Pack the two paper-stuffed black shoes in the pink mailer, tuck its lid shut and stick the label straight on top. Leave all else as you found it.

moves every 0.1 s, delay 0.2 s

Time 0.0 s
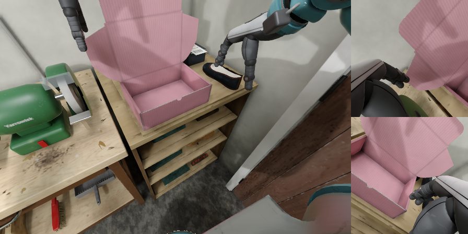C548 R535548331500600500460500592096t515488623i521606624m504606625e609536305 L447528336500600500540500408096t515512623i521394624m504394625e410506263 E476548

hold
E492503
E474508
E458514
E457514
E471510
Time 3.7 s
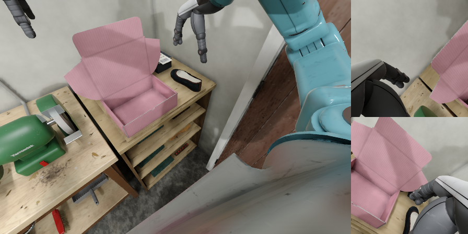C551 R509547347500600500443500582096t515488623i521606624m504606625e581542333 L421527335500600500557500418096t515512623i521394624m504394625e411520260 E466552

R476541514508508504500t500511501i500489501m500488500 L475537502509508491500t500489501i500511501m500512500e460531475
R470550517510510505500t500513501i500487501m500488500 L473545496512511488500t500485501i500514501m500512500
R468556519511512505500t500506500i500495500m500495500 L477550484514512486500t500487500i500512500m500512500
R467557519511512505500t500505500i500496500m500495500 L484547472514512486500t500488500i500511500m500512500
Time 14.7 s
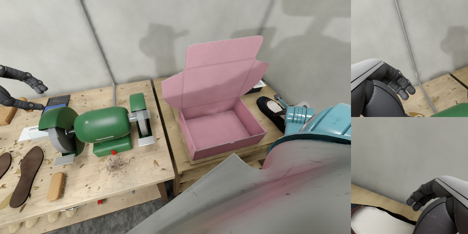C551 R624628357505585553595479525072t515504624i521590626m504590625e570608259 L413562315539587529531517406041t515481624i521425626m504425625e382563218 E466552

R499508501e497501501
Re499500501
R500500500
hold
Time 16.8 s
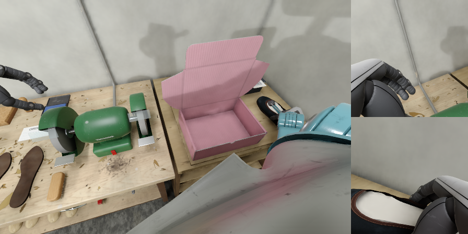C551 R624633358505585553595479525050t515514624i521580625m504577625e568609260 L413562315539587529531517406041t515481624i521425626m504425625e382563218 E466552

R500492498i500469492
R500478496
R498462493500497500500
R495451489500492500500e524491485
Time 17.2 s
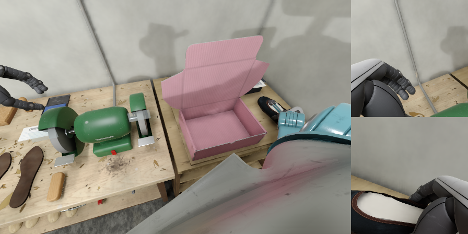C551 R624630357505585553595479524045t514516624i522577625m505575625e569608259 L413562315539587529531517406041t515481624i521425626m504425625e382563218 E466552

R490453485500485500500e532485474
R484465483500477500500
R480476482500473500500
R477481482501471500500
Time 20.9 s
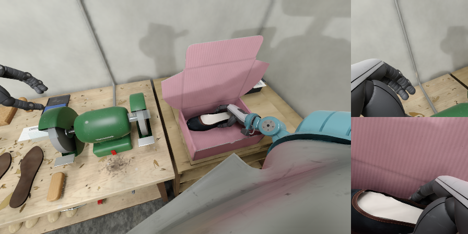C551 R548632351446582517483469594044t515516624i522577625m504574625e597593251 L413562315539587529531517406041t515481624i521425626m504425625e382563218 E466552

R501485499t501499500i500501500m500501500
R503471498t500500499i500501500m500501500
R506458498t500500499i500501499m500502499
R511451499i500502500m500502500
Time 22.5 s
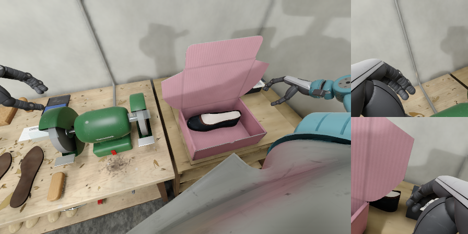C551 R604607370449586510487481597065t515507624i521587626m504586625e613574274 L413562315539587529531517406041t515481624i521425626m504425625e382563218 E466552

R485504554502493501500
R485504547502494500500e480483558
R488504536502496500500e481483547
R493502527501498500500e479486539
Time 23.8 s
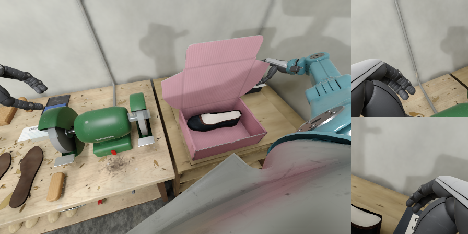C551 R597609400446584506474477594065t515507624i521587626m504586625e599562314 L413562315539587529531517406041t515481624i521425626m504425625e382563218 E466552

hold
hold
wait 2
Re497503502
hold
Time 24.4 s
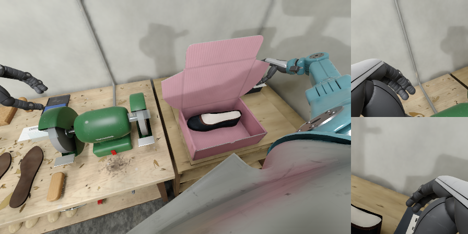C551 R597609400446584506474477594065t515507624i521587626m504586625e599563314 L413562315539587529531517406041t515481624i521425626m504425625e382563218 E466552

Re493506503
hold
Re492506504
hold
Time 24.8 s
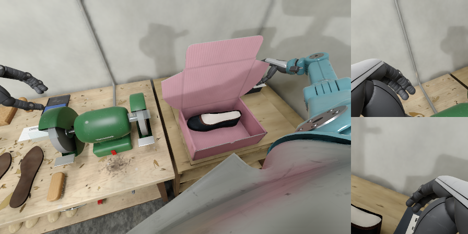C551 R597609400446584506474477594065t515507624i521587626m504586625e596565315 L413562315539587529531517406041t515481624i521425626m504425625e382563218 E466552

Re494504504
hold
hold
hold
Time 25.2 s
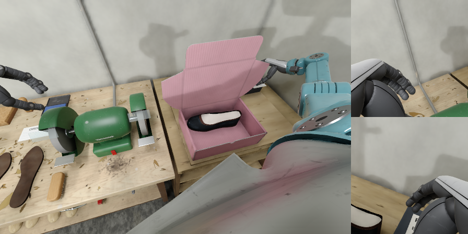C551 R597609400446584506474477594065t515507624i521587626m504586625e594566317 L413562315539587529531517406041t515481624i521425626m504425625e382563218 E466552

R492505504503503503500m500501500
R482510508506506506500
R473516511509509509500
R468519511511510510500
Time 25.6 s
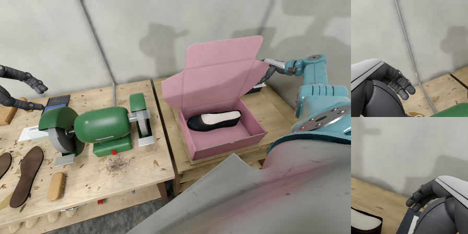C551 R593611402443582511479472594065t515507624i521587626m504587625e592572314 L413562315539587529531517406041t515481624i521425626m504425625e382563218 E466552

R466526505509508508500
R467531498505504505500
R470532493502502503500
R473529491
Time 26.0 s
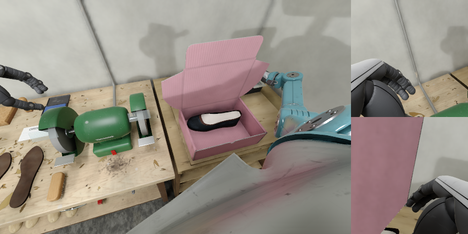C551 R580621404437573526492460591065t515507624i521587626m504587625e583587308 L413562315539587529531517406041t515481624i521425626m504425625e382563218 E466552

R478523491
R481518493
R486513495
R490509496
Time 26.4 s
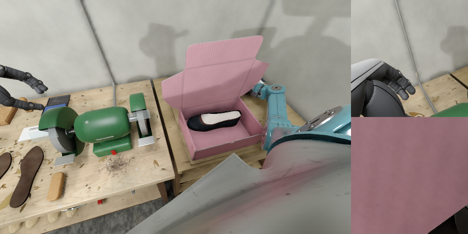C551 R570631401436572528494459591065t515507624i521587626m504587625e577595303 L413562315539587529531517406041t515481624i521425626m504425625e382563218 E466552

R495505498
R498502499
hold
hold
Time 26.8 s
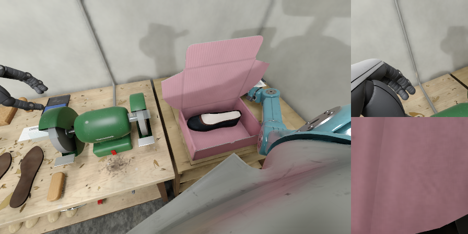C551 R567633400436572527494459591065t515507624i521587626m504587625e575596301 L413562315539587529531517406041t515481624i521425626m504425625e382563218 E466552

Rt500499500
Rt500505500i500495500m500494500
Rt500511500i500490500m500489500
Rt500512500i500489500m500496500
Rt500506500i500497500
Rt501522496i500487498m500493498
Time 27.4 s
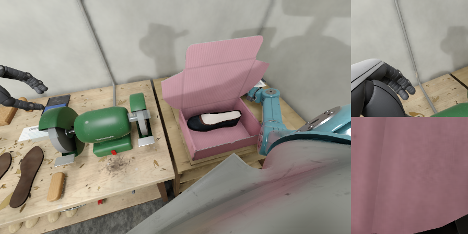C551 R567633400436572527493459591056t515512625i521581626m504583626e575596301 L413562315539587529531517406041t515481624i521425626m504425625e382563218 E466552

Rt502537490i500477495m500487497
Rt503540488i499473494m500485497
Rt503542486i499470492m500482496
R501496500501499500500i499470492m500482496
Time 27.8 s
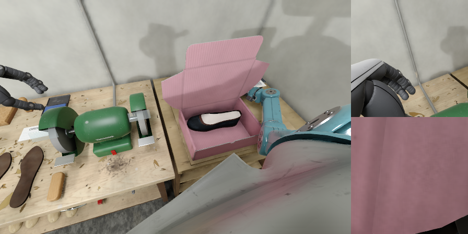C551 R567633400436572527493460591049t516517624i521579625m504582625e575596301 L413562315539587529531517406041t515481624i521425626m504425625e382563218 E466552

R504489499501496500500
R508480499500494500500t503541486i500474493m501486497
R510474499500492500500
R511469499500492500500
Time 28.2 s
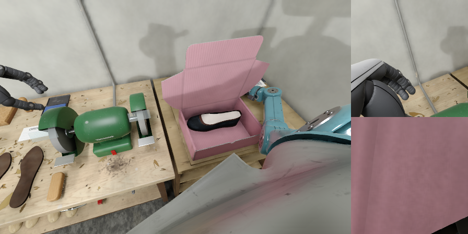C551 R569628399435572524488459590045t515517624i521576625m504578624e577594302 L413562315539587529531517406041t515481624i521425626m504425625e382563218 E466552

R512465500500494500500
R513462503500502500500
R513460506500513501500
R517464504499522501500
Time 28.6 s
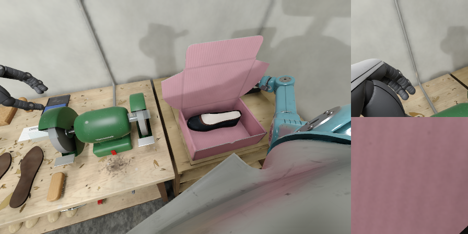C551 R574616400434572521483459590045t514517624i522575625m505578625e583590304 L413562315539587529531517406041t515481624i521425626m504425625e382563218 E466552

R527472499499526501500t506541485
R540481493499526501500
R551490487498526502500
R557496483497526502500
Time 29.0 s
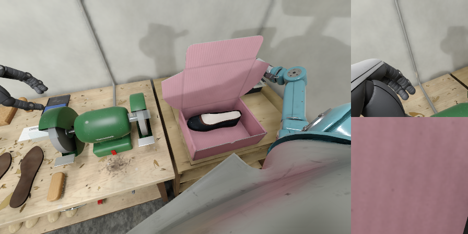C551 R585604400445573540515461591045t514517624i522576625m505578625e586595294 L413562315539587529531517406041t515481624i521425626m504425625e382563218 E466552

R559499481497526502500e500508482
R555500475497525502500t507541485e496509482
R549501466497523502500e494511478
R539503455497520502500
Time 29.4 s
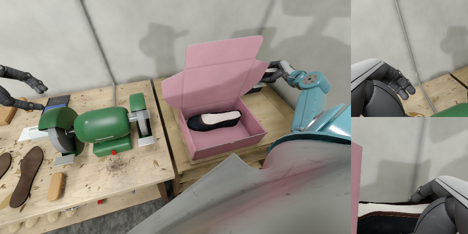C551 R610602393461573555548465580044t514518624i522576625m505578625e586598285 L413562315539587529531517406041t515481624i521425626m504425625e382563218 E466552

R527505445497516503500
R519506440497513503500
R516507439497512503500
R512507439496510504500
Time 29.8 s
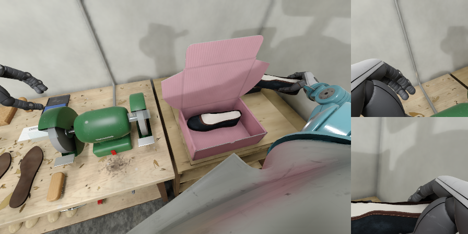C551 R623604371473575561568470567044t515518624i522576625m505578625e582603271 L413562315539587529531517406041t515481624i521425626m504425625e382563218 E466552

R507507439496507504500
R493505450496498503500
R473503468497485503500
R459500486497475503500t507541485e506493480
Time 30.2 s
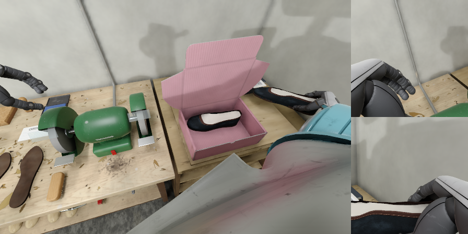C551 R626606347476577559575476562044t515518624i522576625m505578625e577605253 L413562315539587529531517406041t515481624i521425626m504425625e382563218 E466552

R455499498497472502500e511493491
R454498504498472502500
R453499505498471502500
R453499504498471502500
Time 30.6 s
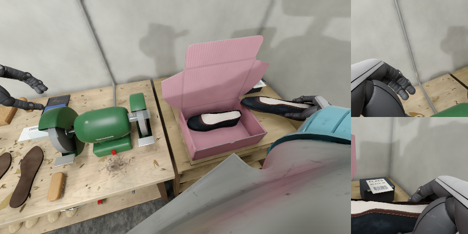C551 R608606344456578544549480585044t517517624i521576625m505577625e581602248 L413562315539587529531517406041t515481624i521425626m504425625e382563218 E466552

R453498503498472502500
R452498500498472502500
R450499496498472501500
R450500490499473501500
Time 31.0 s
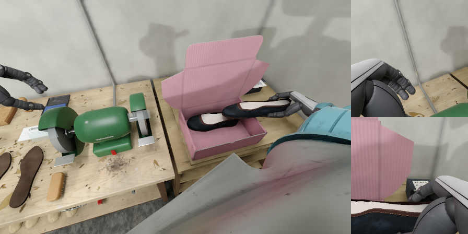C551 R588605344441578521512483598044t518517624i521576625m505577625e586600251 L413562315539587529531517406041t515481624i521425626m504425625e382563218 E466552

R452500485499476501500
R459501483499480501500e497502502
R467501485499484501500
R477501490499489501500
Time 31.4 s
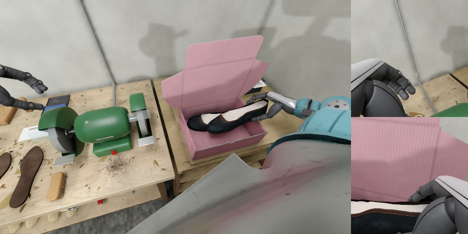C551 R569605337438578498478485597044t518517624i521576625m505577625e588599252 L413562315539587529531517406041t515481624i521425626m504425625e382563218 E466552

hold
R498499499t503541485i499474493
hold
hold
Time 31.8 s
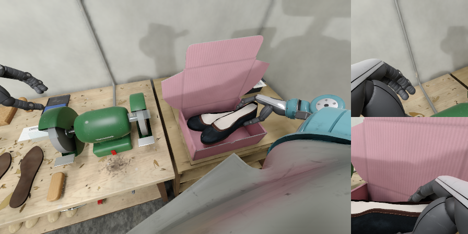C551 R563606335438578492469486594044t517517624i521576625m505577625e587600253 L413562315539587529531517406041t515481624i521425626m504425625e382563218 E466552

R500511499499504500500
R499523498498508499500
R499535498497509498500
R499542499497507497500
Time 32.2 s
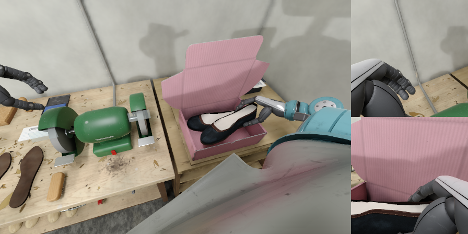C551 R563610334438578494474487596044t516517624i521576625m505577625e584601250 L413562315539587529531517406041t515481624i521425626m504425625e382563218 E466552

R500541500497504497500
R500534500497502498500
R500523500
R500513500
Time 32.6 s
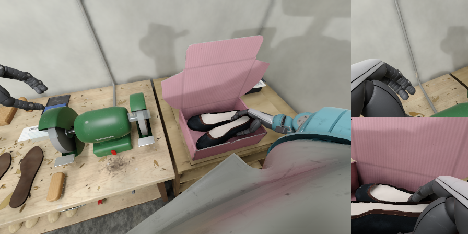C551 R563627334441580495481492598044t516517624i521576625m505577625e578603246 L413562315539587529531517406041t515481624i521425626m504425625e382563218 E466552

R500506500
hold
hold
hold
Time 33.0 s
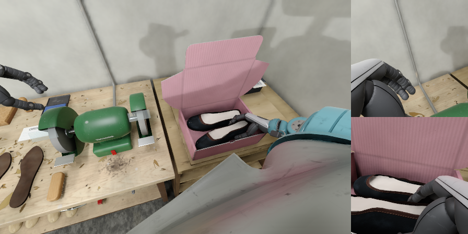C551 R563630334441580495481493598044t517517624i522576625m505578625e578603246 L413562315539587529531517406041t515481624i521425626m504425625e382563218 E466552

Rt501522496i499487498m500494499
R500497500t500499500i500499500m500499500
R500486500i500501500m500501500
R499472501500500499500t500500499i500502500m500502500e506498504
R492458504502500499500t501500500i500502500m500502500e506499507
R480453508504499499500t501499500i500503500m500502500
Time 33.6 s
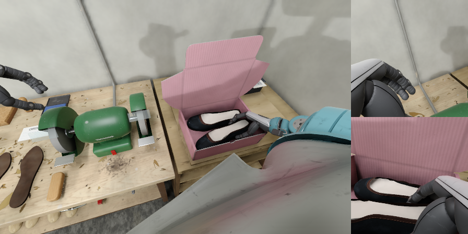C551 R563625334441581494481493598050t516514624i521577625m505580626e579603246 L413562315539587529531517406041t515481624i521425626m504425625e382563218 E466552

R463463512507499498500t500492500i500508500m500508500e506499508
R451477515509499498500t499492500i500508500m500508500e511495503
R455487512508499498500t499495500i500504500m500504500e513494502
R468492508506500499500t499499500i500501500m500499500e510496503
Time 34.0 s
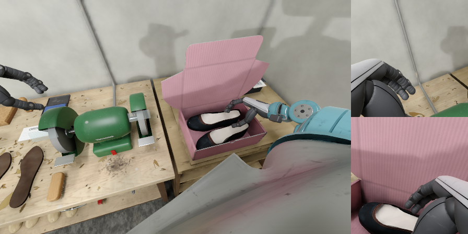C551 R549609339444583501480485597062t516509624i521585625m505587626e582602249 L413562315539587529531517406041t515481624i521425626m504425625e382563218 E466552

R483496504504500500500e505498502
hold
hold
R500500500
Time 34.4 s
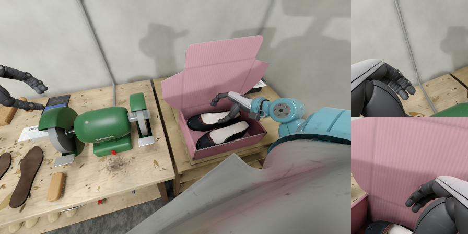C551 R540607341445583506479479596064t516507624i521586625m505586626e585600251 L413562315539587529531517406041t515481624i521425626m504425625e382563218 E466552

hold
B498499496
B491495484
B482489468
B473484453
